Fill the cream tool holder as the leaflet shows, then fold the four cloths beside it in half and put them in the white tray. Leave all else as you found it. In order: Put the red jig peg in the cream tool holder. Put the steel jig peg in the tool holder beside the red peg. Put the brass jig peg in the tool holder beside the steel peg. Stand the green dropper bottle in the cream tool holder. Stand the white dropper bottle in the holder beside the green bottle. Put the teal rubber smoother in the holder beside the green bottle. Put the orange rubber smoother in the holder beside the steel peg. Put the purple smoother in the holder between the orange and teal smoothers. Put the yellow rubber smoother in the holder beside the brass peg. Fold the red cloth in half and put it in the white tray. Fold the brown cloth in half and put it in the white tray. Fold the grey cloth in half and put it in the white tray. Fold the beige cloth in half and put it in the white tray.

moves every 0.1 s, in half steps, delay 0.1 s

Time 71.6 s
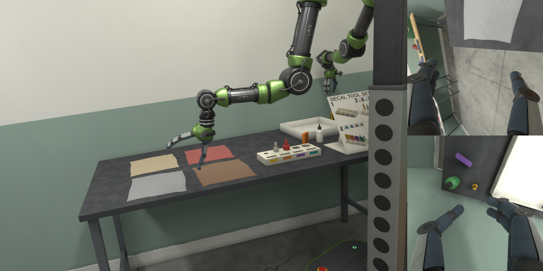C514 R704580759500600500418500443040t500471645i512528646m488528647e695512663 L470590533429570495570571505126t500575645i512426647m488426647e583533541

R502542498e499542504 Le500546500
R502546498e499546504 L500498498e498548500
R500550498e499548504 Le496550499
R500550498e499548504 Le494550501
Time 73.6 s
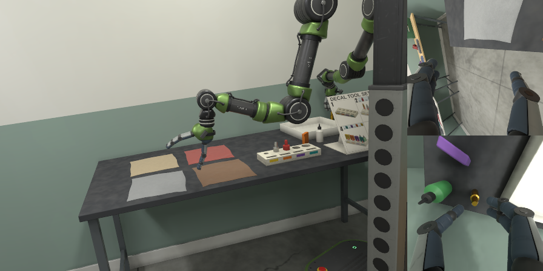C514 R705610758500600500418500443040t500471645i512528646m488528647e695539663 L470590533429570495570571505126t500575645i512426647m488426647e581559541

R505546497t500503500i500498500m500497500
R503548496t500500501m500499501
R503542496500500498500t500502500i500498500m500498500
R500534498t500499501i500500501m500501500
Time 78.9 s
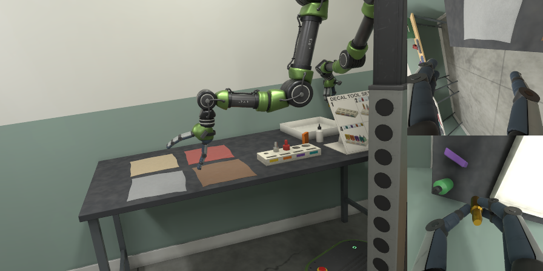C514 R701593756500600500419500442011t500485645i512512646m488515646e693526660 L470590533429570495570571505126t500575645i512426647m488426647e583543541

R392472459500482500500
R390478457498482500500
R390480457498482500500
R390480457500482500500
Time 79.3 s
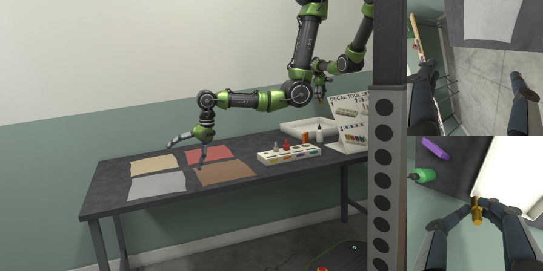C514 R682587749500600500425500434011t500485645i512512646m488515646e687530653 L470590533429570495570571505126t500575645i512426647m488426647e583543541

R392480458500482502500
R392480459500482502500
R390478459500482502500
R390480459500482500500t500511496i500491497m500489496
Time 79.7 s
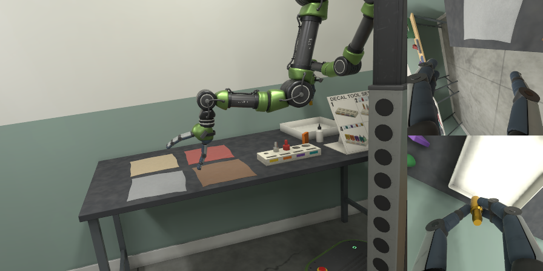C514 R663584742500600500433500426011t500485644i512512646m488515646e681532648 L470590533429570495570571505126t500575645i512426647m488426647e583543541

R392480458500482500500
R393482454500480502500
R396484448500480502500
R402490437500480502500
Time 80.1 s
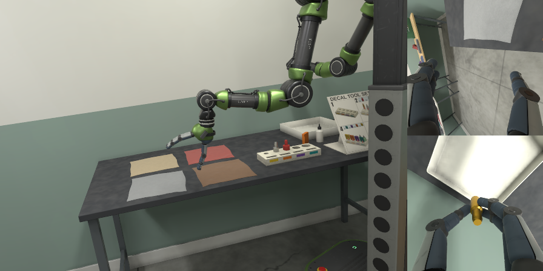C514 R643581735500600500442500419011t500485645i512512646m488515646e674532645 L470590533429570495570571505126t500575645i512426647m488426647e583543541

R407494430500480500500
R413498421500480500500
R418500416500478500500
R421504412500478502500
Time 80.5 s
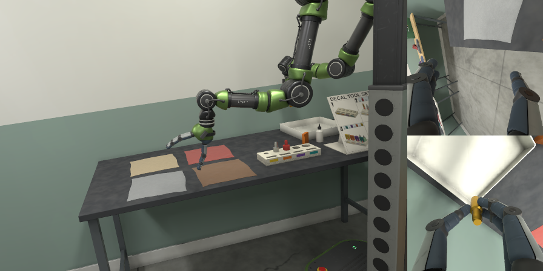C514 R626580724500600500452500412011t500485645i512512646m488515646e670534639 L470590533429570495570571505126t500575645i512426647m488426647e583543541

R423504410498478502500
R423504412498478502500
R423504412498478500500
R423504412500478500500
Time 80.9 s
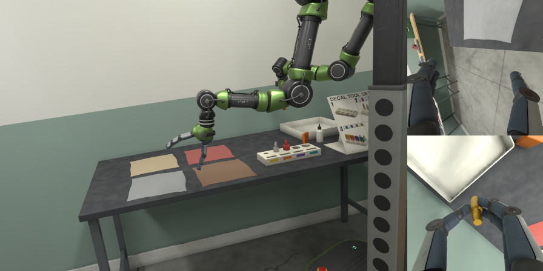C514 R612581708500600500464500407011t500485645i512512646m488515646e667536632 L470590533429570495570571505126t500575645i512426647m488426647e583543541

R421502412500478502500
R421502410500480502500
R423504410500480502500
R423504410500478500500
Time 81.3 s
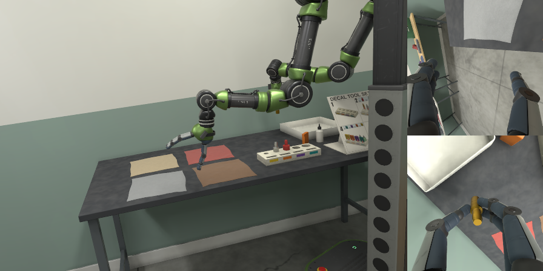C514 R598582693500600500476500403011t500485645i512512647m488515646e664536626 L470590533429570495570571505126t500575645i512426647m488426647e583543541

R423504412500478500500
R423504412500478502500
R425504411500478502500
R430506406498480502500
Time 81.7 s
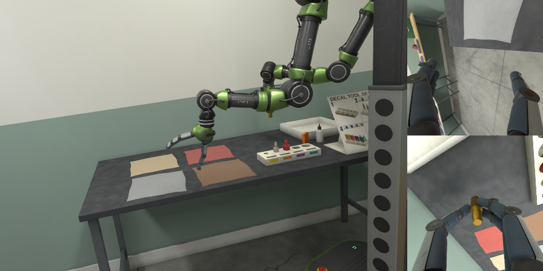C514 R584583678500600500489500401011t500485645i512512647m488515646e659535621 L470590533429570495570571505126t500575645i512426647m488426647e583543541

R439508401498480500500
R450510395500482500500
R464514389500484502500
R473516385500486502500
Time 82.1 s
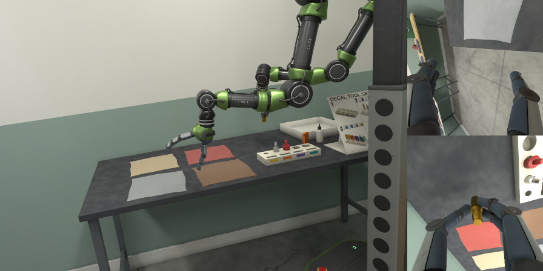C514 R572585661500600500501500400011t500485645i512512647m488515646e655534616 L470590533429570495570571505126t500575645i512426647m488426647e583543541

R479518384500486502500
R481518385500486500500
R483520385498486500500
R483520385498488500500
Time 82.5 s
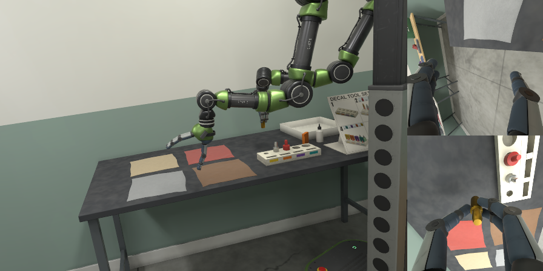C514 R567588641500600500510501401011t500485645i512512647m488515646e655535609 L470590533429570495570571505126t500575645i512426647m488426647e583543541

R483522385498488500500
R482530389500488502500
R484542397500488502500
R489560427
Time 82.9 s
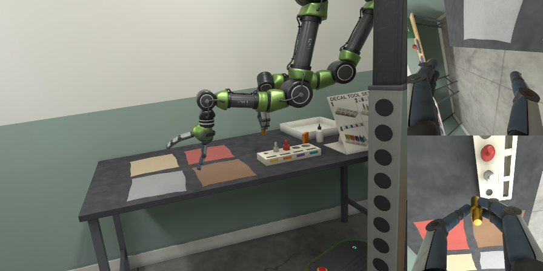C514 R564593621500600500517500402011t500485645i512512647m488515646e653535602 L470590533429570495570571505126t500575645i512426647m488426647e583543541

R496570458
R501566484498498500500
R503550494
R502528498
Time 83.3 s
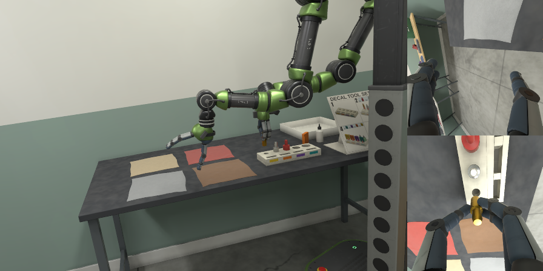C514 R562604611500600500521500402011t500485645i512512647m488515646e651534599 L470590533429570495570571505126t500575645i512426647m488426647e583543541

hold
hold
hold
hold
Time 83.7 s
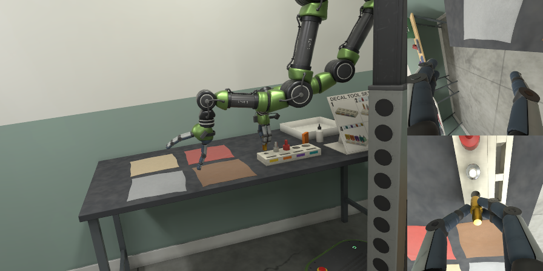C514 R562608611500600499521499402011t500485645i512512647m488515646e650533599 L470590533429570495570571505126t500575645i512426647m488426647e583543541

hold
hold
R504498501
hold
R504498501
R504498501
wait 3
R504502501
R504508501
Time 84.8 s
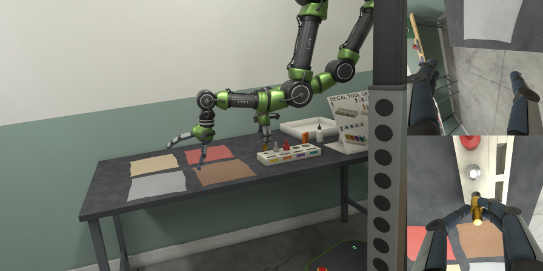C514 R562609612500600499521499402011t500485645i512512647m488515646e650533599 L470590533429570495570571505126t500575645i512426647m488426647e583543541

R506512501498500500500
R506514501496500499500t500510496m500488495
R506514501
R506510501
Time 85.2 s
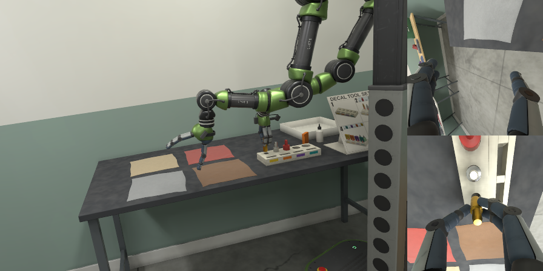C514 R563611612500600499521498402011t500485645i512512647m488515646e650533599 L470590533429570495570571505126t500575645i512426647m488426647e583543541

R504506499498500500500
hold
hold
hold
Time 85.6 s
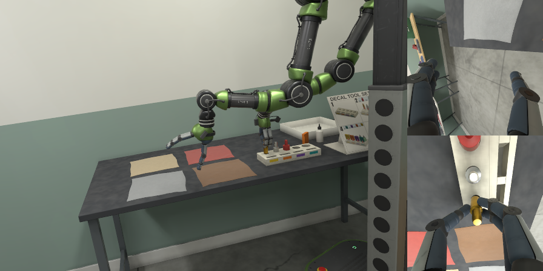C514 R563613612501600497521497402011t500485645i512512646m488515646e650533600 L470590533429570495570571505126t500575645i512426647m488426647e583543541

R504498499
R506500499
R506504499
R504508499
R502512498
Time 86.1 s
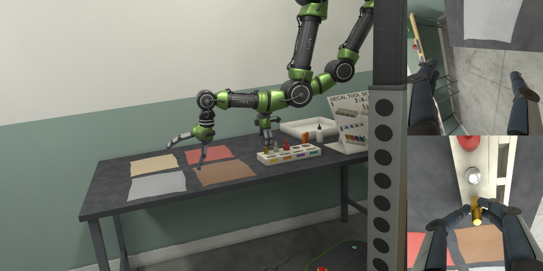C514 R563613612501600497521497402011t500485645i512512646m488515646e650533600 L470590533429570495570571505126t500575645i512426647m488426647e583543541

R502514500
R502516500
R502516500
R504516499
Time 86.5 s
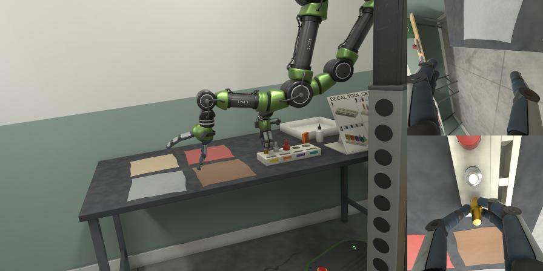C514 R563616612501600497521497402011t500485645i512512646m488515646e649532600 L470590533429570495570571505126t500575645i512426647m488426647e583543541

R502514498
R502512498
R502510500
hold
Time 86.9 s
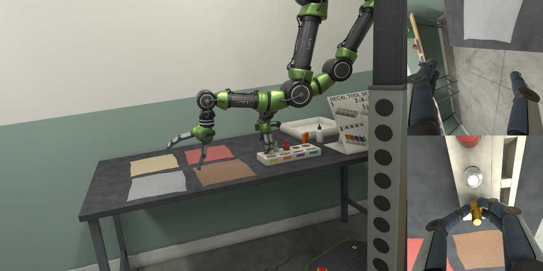C514 R563619612501600497521497402011t500485645i512512646m488515646e648532600 L470590533429570495570571505126t500575645i512426647m488426647e583543541

hold
R504500499
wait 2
R504498501
Rt500508498i500493498m500491497
Rt500503499i500498499m500497499
Rt500499500i500501500m500501500
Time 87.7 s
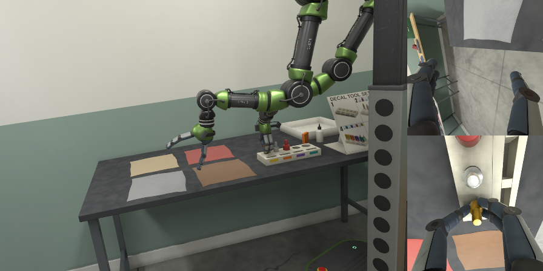C514 R563620612501600497521497402012t500484645i512512647m488515646e647531600 L470590533429570495570571505126t500575645i512426647m488426647e583543541

R502498498t500498500i500502500m500502500
Rt500497500i500503500m500503500
Rt500496500i500504500m500504500
Rt500492500i500510500m500508500
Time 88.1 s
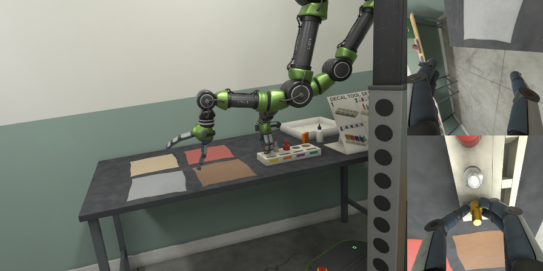C514 R563620612501600497521497402016t500482645i512514647m488517646e647531600 L470590533429570495570571505126t500575645i512426647m488426647e583543541

Rt500495500m500506500
Rt500497500i500506500
Rt500499500m500501500
hold
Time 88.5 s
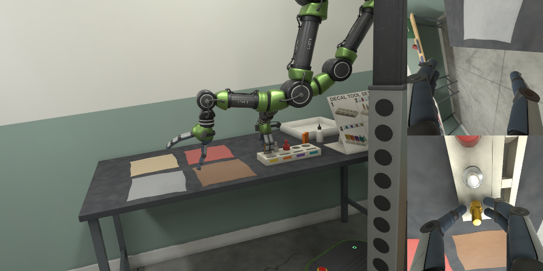C514 R563620612501600497521497402030t500476645i512523647m488524646e647531600 L470590533429570495570571505126t500575645i512426647m488426647e583543541

hold
R504478501
R504456501502500502500
R502430498
R504414503504500501500t500498500i500502500m500501500
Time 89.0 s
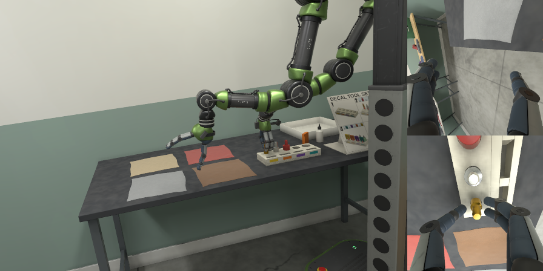C514 R563615612500600497521497402031t500475645i512524647m488524646e649532600 L470590533429570495570571505126t500575645i512426647m488426647e583543541

R507404520504502501500
R510406543504504501500t500496500i500504500m500504500
R515422570502508500500m500503500
R518442591502510500500t500496500i500504500m500504500
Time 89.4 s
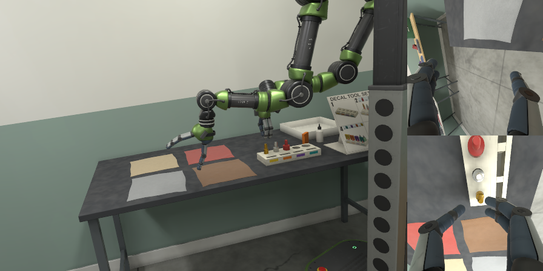C514 R564599616499600499520500402037t500472645i512527647m488526647e654535600 L470590533429570495570571505126t500575645i512426647m488426647e583543541

R521460606500512498500m500503500
R522468612500514500500t500496500i500504500m500504500
R522470612500514500500m500504500
R522472612502514500500t500496500i500504500m500504500
